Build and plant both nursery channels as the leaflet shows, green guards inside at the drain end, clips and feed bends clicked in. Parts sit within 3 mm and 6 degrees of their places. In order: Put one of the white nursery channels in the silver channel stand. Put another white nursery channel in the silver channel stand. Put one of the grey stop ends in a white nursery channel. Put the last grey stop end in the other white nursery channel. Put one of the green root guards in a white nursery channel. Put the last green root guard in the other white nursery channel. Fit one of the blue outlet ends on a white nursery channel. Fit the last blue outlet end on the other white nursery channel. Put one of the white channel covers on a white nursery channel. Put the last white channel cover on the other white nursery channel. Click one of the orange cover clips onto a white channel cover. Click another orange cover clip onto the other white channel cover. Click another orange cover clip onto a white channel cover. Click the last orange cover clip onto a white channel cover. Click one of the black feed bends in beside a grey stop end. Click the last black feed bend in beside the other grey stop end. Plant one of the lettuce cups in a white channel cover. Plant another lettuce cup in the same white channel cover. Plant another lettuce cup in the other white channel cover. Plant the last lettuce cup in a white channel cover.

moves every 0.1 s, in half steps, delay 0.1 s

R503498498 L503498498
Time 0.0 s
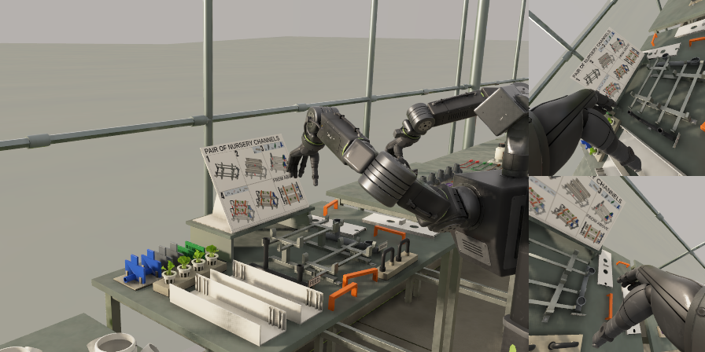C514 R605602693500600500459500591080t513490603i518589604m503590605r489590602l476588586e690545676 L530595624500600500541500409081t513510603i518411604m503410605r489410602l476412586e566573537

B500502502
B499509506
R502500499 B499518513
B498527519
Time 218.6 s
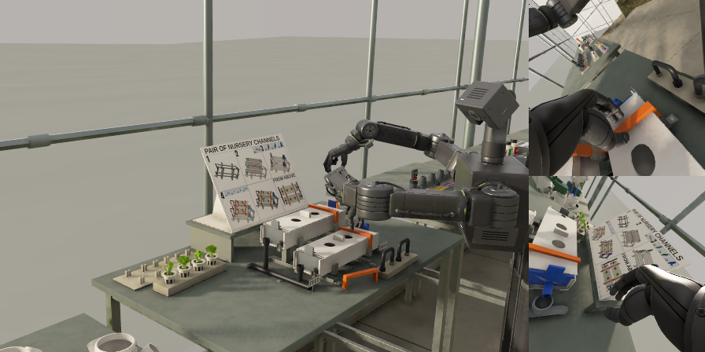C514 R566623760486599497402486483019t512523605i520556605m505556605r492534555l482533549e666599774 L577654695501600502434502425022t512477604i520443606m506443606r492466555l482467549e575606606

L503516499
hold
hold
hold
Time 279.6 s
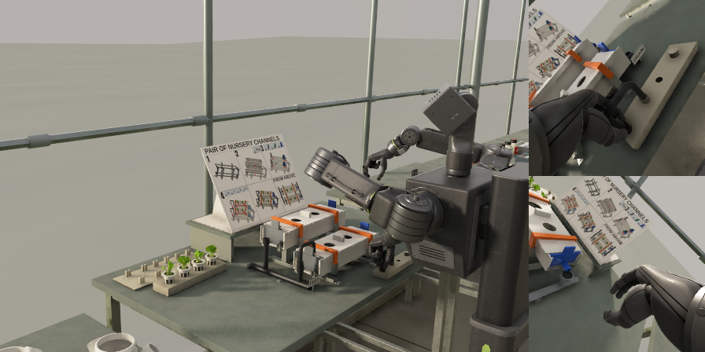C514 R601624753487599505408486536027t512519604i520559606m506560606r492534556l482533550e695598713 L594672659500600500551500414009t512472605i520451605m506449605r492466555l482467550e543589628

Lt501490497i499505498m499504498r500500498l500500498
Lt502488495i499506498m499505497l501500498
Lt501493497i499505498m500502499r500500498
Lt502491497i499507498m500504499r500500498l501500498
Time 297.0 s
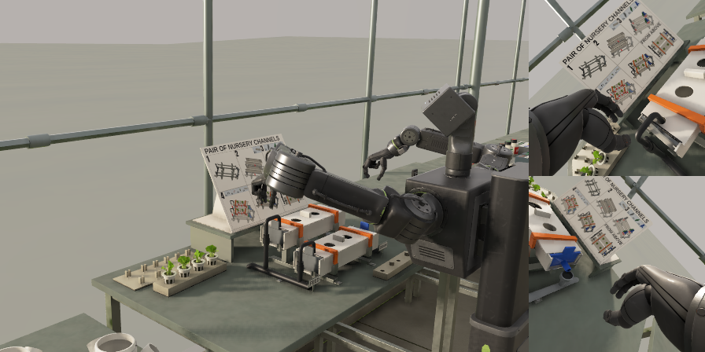C514 R601624753487599505408486536027t512519604i520559606m506560606r492534556l482533550e695598713 L503624661500599512555510417030t513482604i520439605m506440606r492467556l482467550e516577560

Lt500524500i498477500m498477501r498477542l499492532
Lt500522498i498480498m498477499r498452541l495463538
Lm499485498r499452523l492447523
Lr500466504l496458504
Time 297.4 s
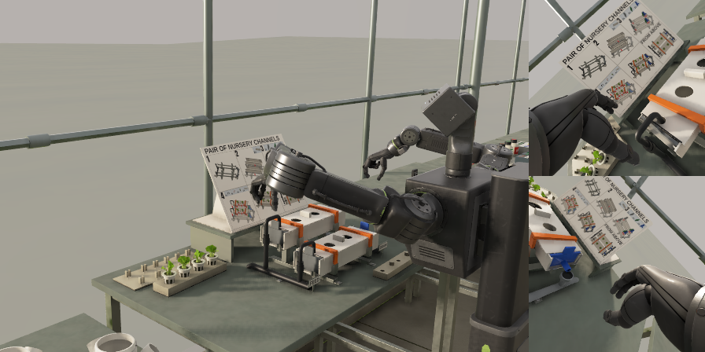C514 R601624753487599505408486536027t512519604i520559606m506560606r492534556l482533550e695598713 L503624661500599512555510417081t513507604i518413605m504415606r490434603l479447590e516577560

Lr500484498l499477495
Ll500491496
L483504498t500491501i500506501m500506500r500505499l500507503
L453514501498502500500t500485501i500511501m500512500r500512500l500507503e496506511
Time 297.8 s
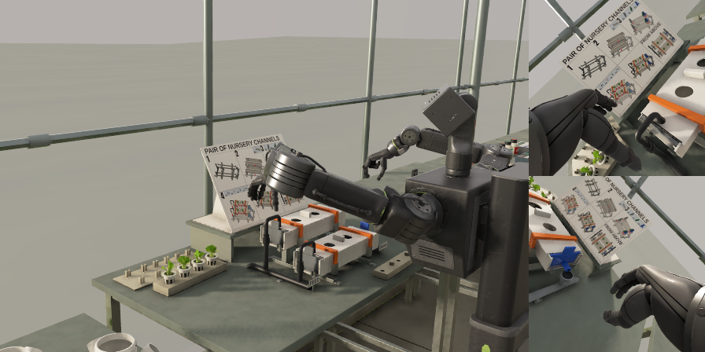C514 R601624753487599505408486536027t512519604i520559606m506560606r492534556l482533550e695598713 L503624661500599512555510417081t513510603i518412604m504411605r490411602l476414587e516577560

L413528504497506503500t500492500i500511500m500513500r500512500
L374540506493512506500t500495500i500507499m500505500r500505500l501503502
L349552506492518510500t500497500i500501499m500504500r500503500
L341564506490520510500t500495500m500501500
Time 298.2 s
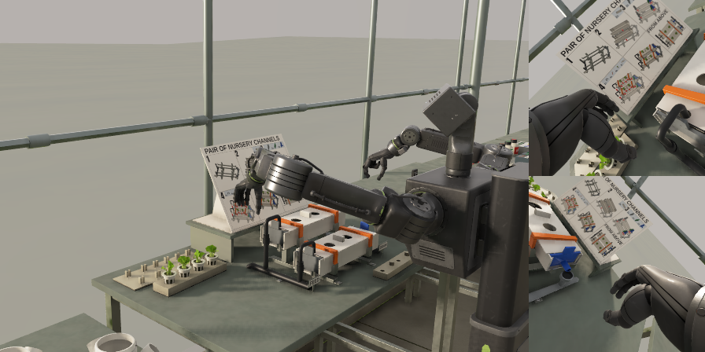C514 R601624753487599505408486536027t512519604i520559606m506560606r492534556l482533550e695598713 L488629662499600509551508414062t513498604i517425605m504423605r490423602l477422590e515580563

L357580504491520512500t500490500i500503500m500503500
L386594504491516512500t500500501i500501500m500501500
L422600501494514512500t500503500e493566557
L454594498
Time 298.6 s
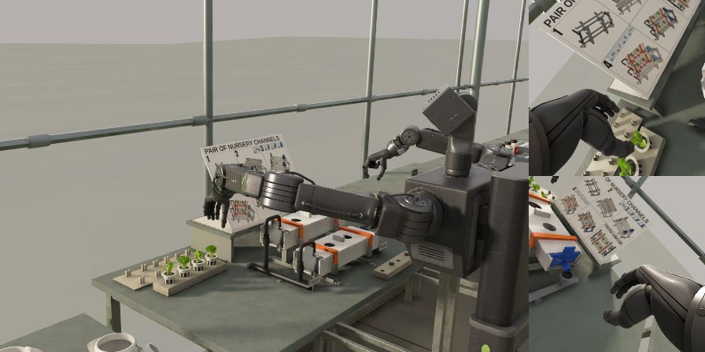C514 R601624753487599505408486536027t512519604i520559606m506560606r492534556l482533550e695598713 L464643663494600503541505409055t513493605i517426605m504425605r490425602l477424591e512591573

L479578497499504504500
L493556497
L498534498
hold
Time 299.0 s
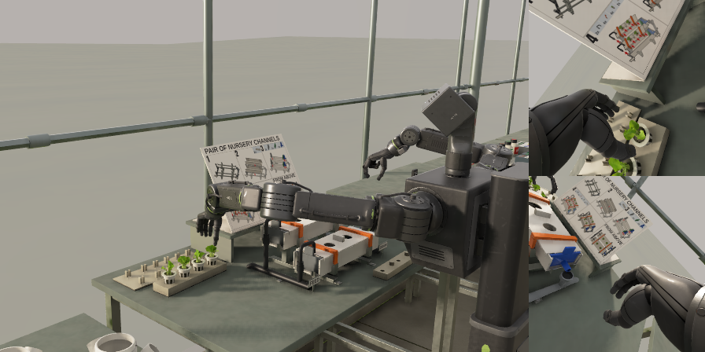C514 R601624753487599505408486536027t512519604i520559606m506560606r492534556l482533550e695598713 L460656663492600503538505408058t512496604i517425605m504425605r490425602l477424591e511599578

L502504498500500502500
hold
hold
hold
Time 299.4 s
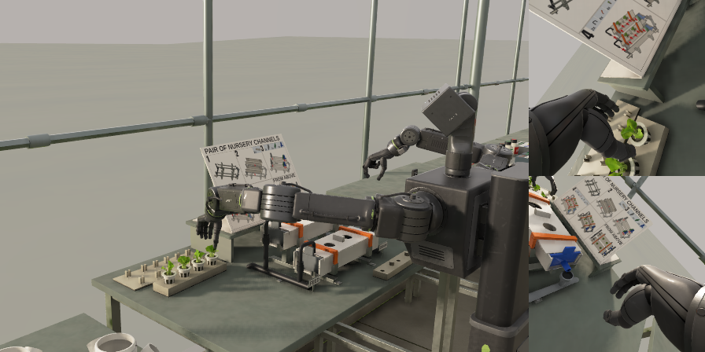C514 R601624753487599505408486536027t512519604i520559606m506560606r492534556l482533550e695598713 L460657663492600503538506408058t512496604i517425605m504425605r490425602l477424591e511600578

L500524498
L498550498
L498570498
L498568500
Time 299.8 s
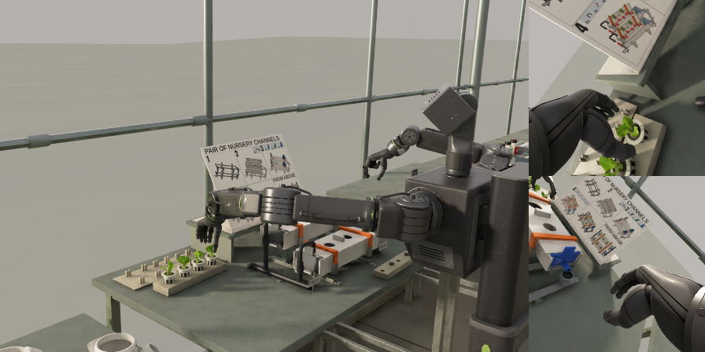C514 R601624753487599505408486536027t512519604i520559606m506560606r492534556l482533550e695598713 L460662663492600503538506408058t512496604i517425605m504425605r490425602l477424591e511602579

L500554500
L502536498
L503520497
hold
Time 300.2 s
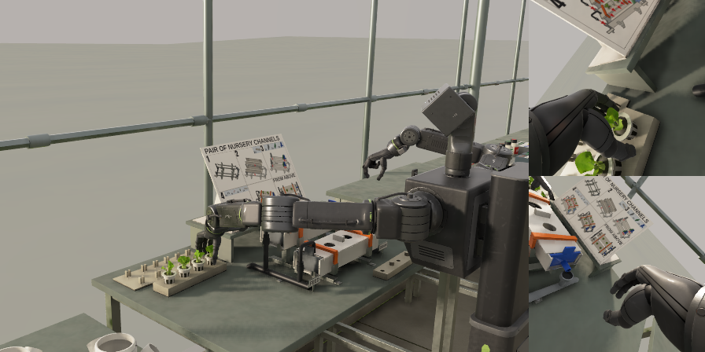C514 R601624753487599505408486536027t512519604i520559606m506560606r492534556l482533550e695598713 L459671663492600503538506408058t512496604i517425605m504425605r490425602l477424591e512608581

L502502498
hold
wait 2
Lt500494500i500506500m500506500r500505500l500507501
Lt500488500i500512500m500511500r500511500l500513501
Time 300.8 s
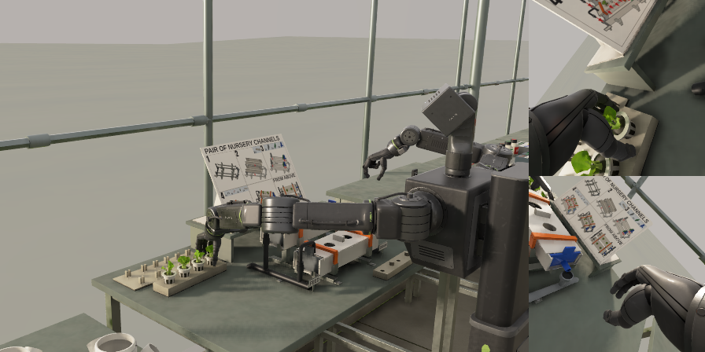C514 R601624753487599505408486536027t512519604i520559606m506560606r492534556l482533550e695598713 L459672663492600503538506408058t513496604i517425605m504425605r490425602l477424591e512609581

Lt500488500i500512500m500512500r500512500l500512500
Lt500498500i500501500m499500500r500506500l500503499
Lt500495500i500502500m500501500r500505500l500502500
Lt500498500i500504500m500504500
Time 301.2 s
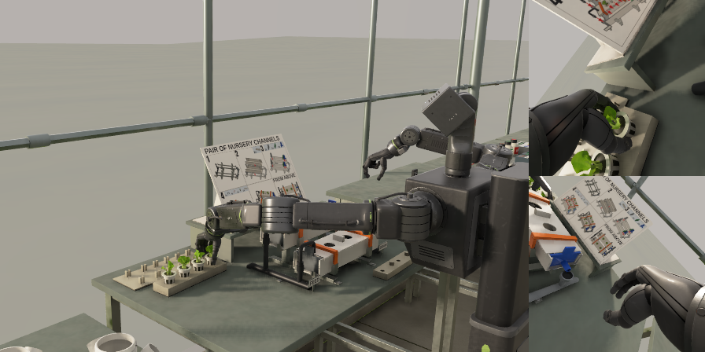C514 R601624753487599505408486536027t512519604i520559606m506560606r492534556l482533550e695598713 L459672663492600503538506408037t513486604i517436605m504436605r490436602l477436592e512609581

Lt500496500i500505500m500505500l500502500
Lt500499500i500501500m499500500
Lt500493499i500502500m500499500r500503500l500503500
hold
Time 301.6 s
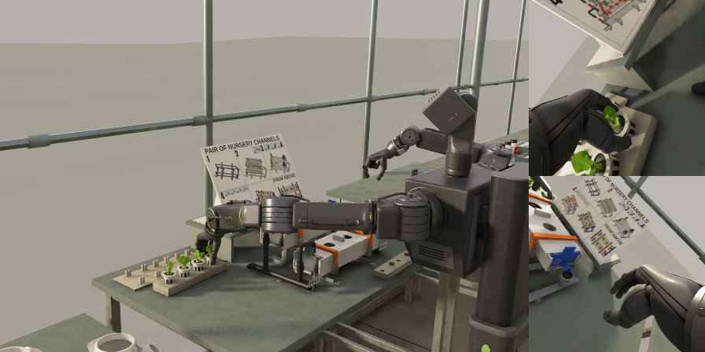C514 R601624753487599505408486536027t512519604i520559606m506560606r492534556l482533550e695598713 L459672663492600503538506408032t513484605i517439605m503438605r490439602l477438592e512609581

Li500504499m500502499r500504500l500503500
Li500505499m500502500l500503500
Ll500502500
Lt501496499
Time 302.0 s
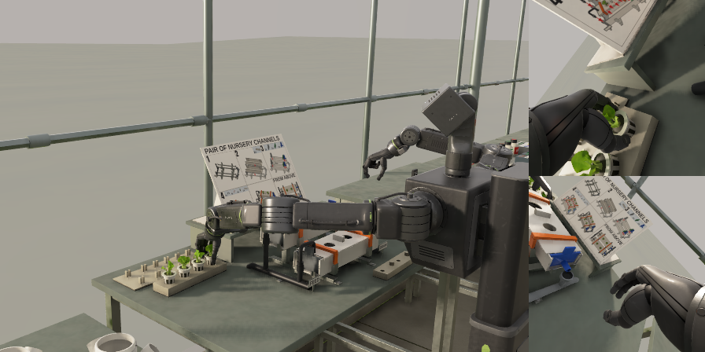C514 R601624753487599505408486536027t512519604i520559606m506560606r492534556l482533550e695598713 L459672663492600503538506408030t512481604i518439605m503439605r490443602l477441592e512609581

hold
hold
hold
hold
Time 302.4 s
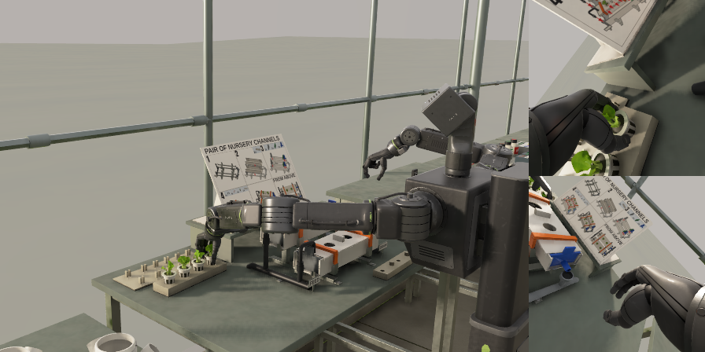C514 R601624753487599505408486536027t512519604i520559606m506560606r492534556l482533550e695598713 L459672663492600503538506408029t512481604i518439605m503439605r490444602l477442592e512609581

L502496498
hold
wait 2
L503480497
L504458499e499472496
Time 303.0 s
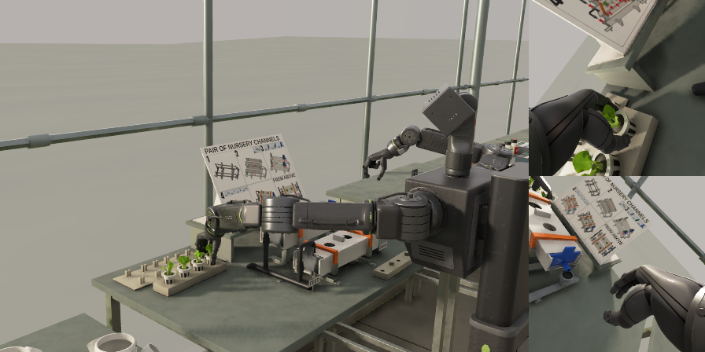C514 R601624753487599505408486536027t512519604i520559606m506560606r492534556l482533550e695598713 L459671663492600503538506408029t512481604i518439605m503439605r490444602l477442592e512609581

L508426500e498456492
L515402505e500440492
L541380517500498500500
L569370531502496500500
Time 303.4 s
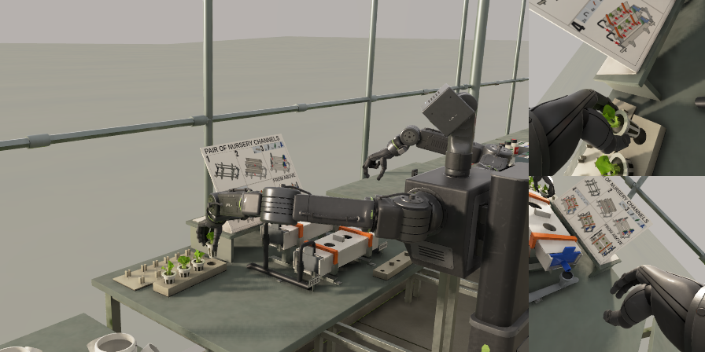C514 R601624753487599505408486536027t512519604i520559606m506560606r492534556l482533550e695598713 L461659664491600503538506408029t512481604i518439605m503439605r490444602l477442592e511602579

L599376549
L620392559502494502500
L635414568e524422532
L644430574500494500500e529428547
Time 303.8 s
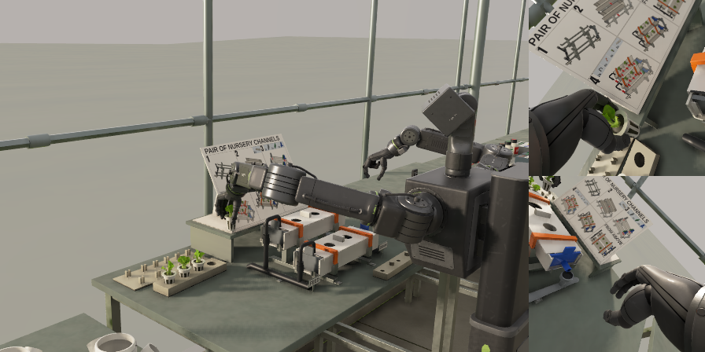C514 R601624753487599505408486536027t512519604i520559606m506560606r492534556l482533550e695598713 L477639672491599504540507409029t512481604i518439605m503439605r490444602l477442592e513588578

L649444577502494500500e534434560
L651450578502494500500e540442569
L653456578502494500500e546446576
L653460576502494500500t502495500e554452582
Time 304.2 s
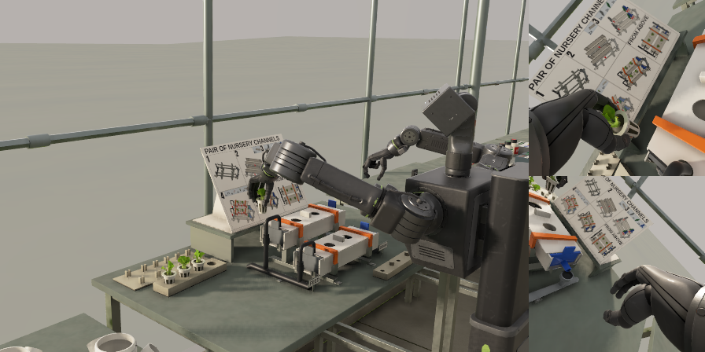C514 R601624753487599505408486536027t512519604i520559606m506560606r492534556l482533550e695598713 L502630686490599504543508410029t512481604i518439605m503439605r490444602l477442592e519576587

L653466578502494500500e559460589
L651476576502494500500e566470592
L639492571502496500500e566482590
L623512560502496500500t500496500
